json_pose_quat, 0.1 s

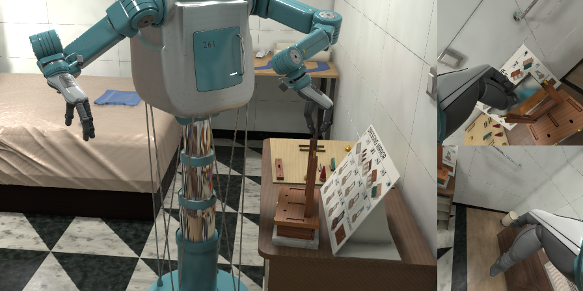R 189 -540 395, -1 1 -100, 100 -1 -1, 96, tips 15 -12 123, 21 106 124, 4 106 125. L 477 63 329, -2 0 -100, -79 -61 2, 2, tips 15 -37 124, 24 -54 125, 6 -53 125. Base. Camera 1310 -1065 832, -69 62 -38, 66 75 1
{"right": {"position": [0.189, -0.540, 0.395], "rotation": [0.004, -0.710, -0.704, 0.000], "gripper": 0.096, "thumb": [0.015, -0.012, 0.123], "index": [0.021, 0.106, 0.124], "middle": [0.004, 0.106, 0.125]}, "left": {"position": [0.477, 0.063, 0.329], "rotation": [0.006, 0.897, -0.442, -0.009], "gripper": 0.002, "thumb": [0.015, -0.037, 0.124], "index": [0.024, -0.054, 0.125], "middle": [0.006, -0.053, 0.125]}, "base": [0.000, 0.000, 0.000]}

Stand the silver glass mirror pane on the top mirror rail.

{"left": {"position": [0.476, 0.063, 0.285], "rotation": [0.003, 0.895, -0.446, -0.007], "gripper": 0.000, "thumb": [0.015, -0.048, 0.121], "index": [0.023, -0.049, 0.123], "middle": [0.006, -0.047, 0.122]}}
